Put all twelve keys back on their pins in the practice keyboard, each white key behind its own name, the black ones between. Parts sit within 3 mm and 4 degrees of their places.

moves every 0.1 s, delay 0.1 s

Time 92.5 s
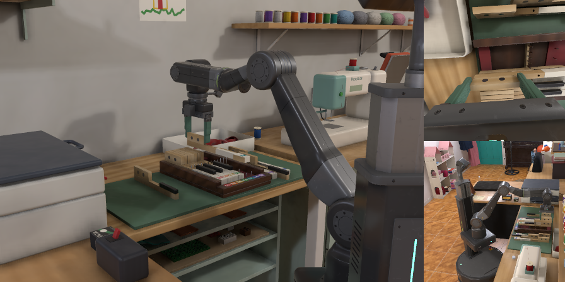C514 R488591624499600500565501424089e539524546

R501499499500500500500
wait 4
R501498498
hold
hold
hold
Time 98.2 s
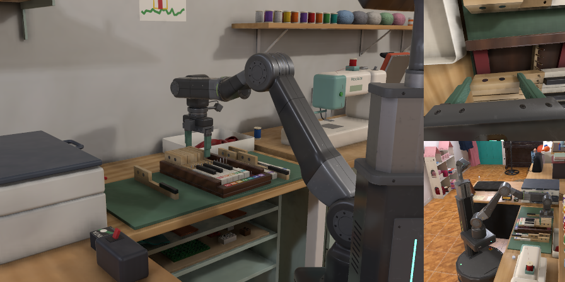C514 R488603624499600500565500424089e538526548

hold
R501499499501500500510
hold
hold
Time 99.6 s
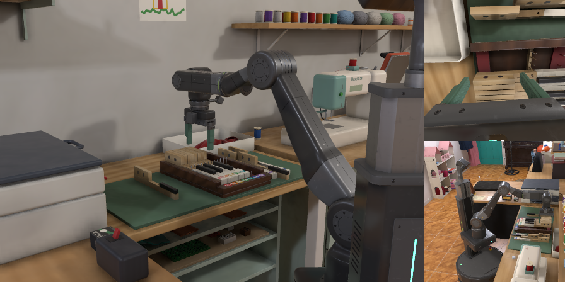C514 R491596625501600503571501429099e540524546

R539496514513466492460
R536498513514466493500
R533498513515466495460
R530498513516465497460
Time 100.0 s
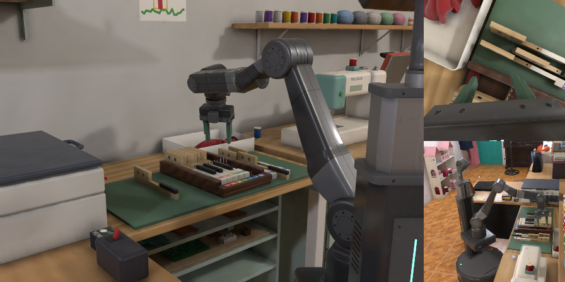C514 R508594631506597523595501470059e549516540

R529497512516465499500
R529497511516465502500
R529499510515466504500
R528504509513469505500
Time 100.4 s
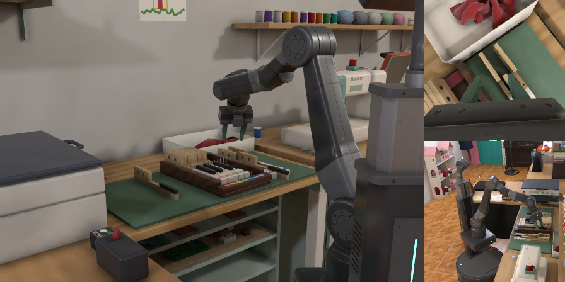C514 R520593637490589544598501522041e562509532

R526509509512472505500
R520512507510478505500
R513516504506484504500
R506513501503491502500
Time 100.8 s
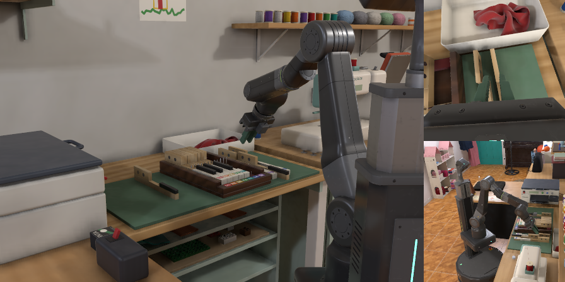C514 R531597641464579549581500559019e571506532

R502505500501496500500
hold
R500499499500500500500
hold
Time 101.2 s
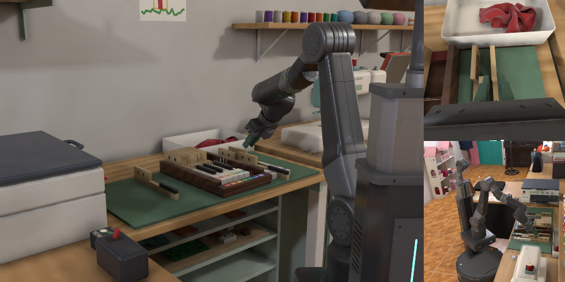C514 R532600641458577548576500566019e572507534

hold
R499503500
R496507503
R494512506
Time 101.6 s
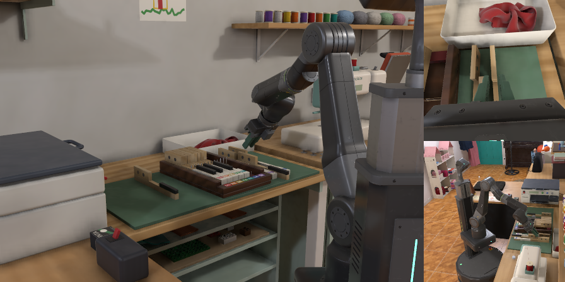C514 R532601642458577548576500565019e571507534

R493515508
R493514508
R494511506
R497506503
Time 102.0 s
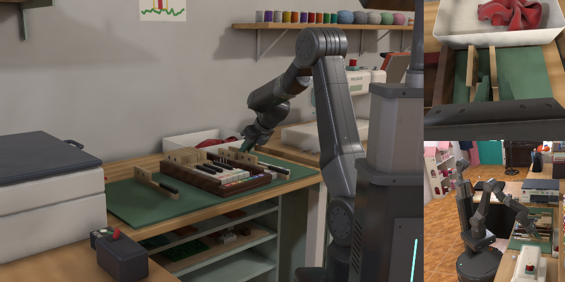C514 R528607645458577548576500565019e569510540

hold
hold
R501499499500500500481
hold
hold
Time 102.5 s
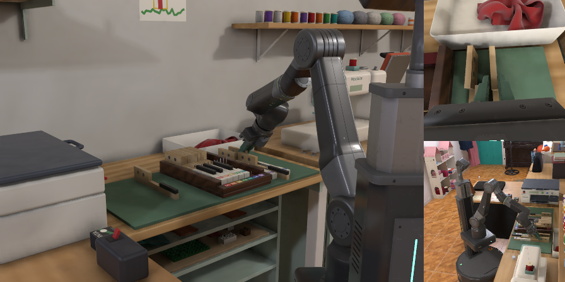C514 R528609646458577548576500565019e568511541

hold
hold
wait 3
R500486499
R499471498
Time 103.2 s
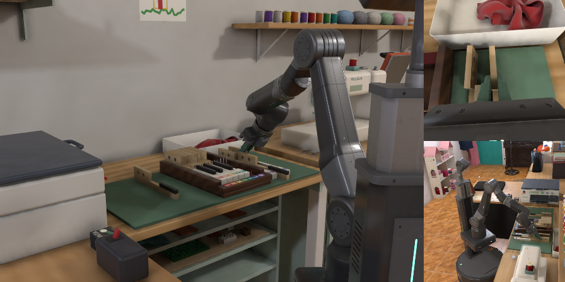C514 R528608646459577548576500565012e568511541

R495459495
R489458491
R476469482
R464484474
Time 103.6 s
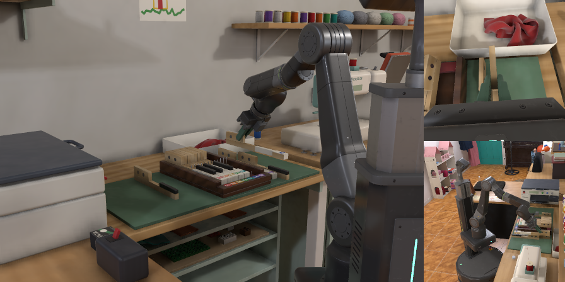C514 R524592643459577548576500565012e570508534

R458494469
R458498469
R460501470
R463504473500499501500
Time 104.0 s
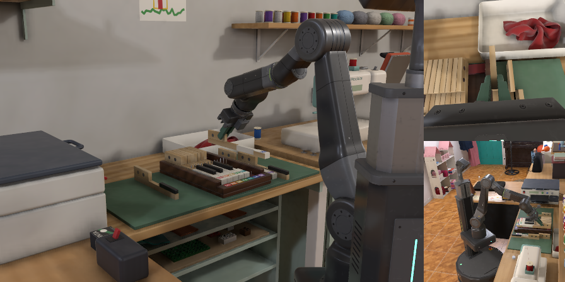C514 R507590631459577548576500565012e566506526

R472508479
R483512487
R493508494
hold
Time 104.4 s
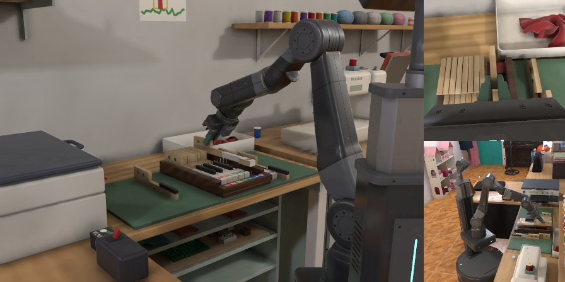C514 R496594623458577548575500566012e562506524

hold
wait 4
R501500500
R501502500
R501503500
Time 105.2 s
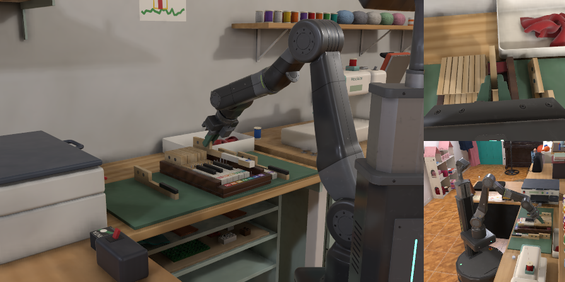C514 R496594623458577548575500566012e562506524

R501504499
R501504499
R501504499
R501504499
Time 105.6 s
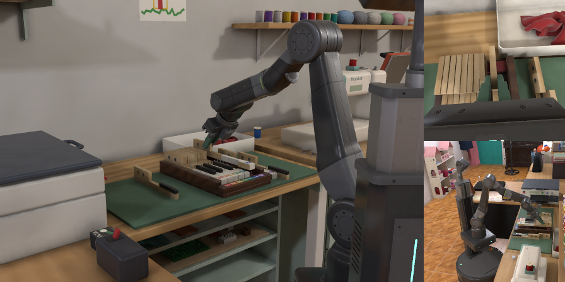C514 R496596623458577548575500566012e561506525

R501504499
R501504500
R501504500
R501504499
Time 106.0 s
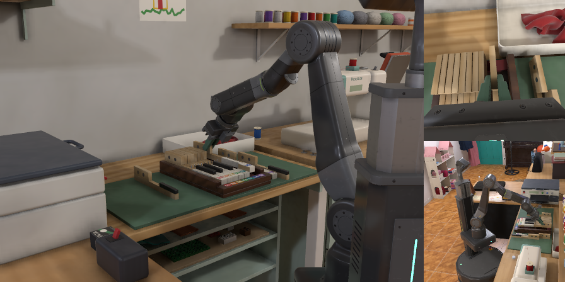C514 R496599623458577548575500566012e560507526

R501504499
R501504499
R501504499
R501504499
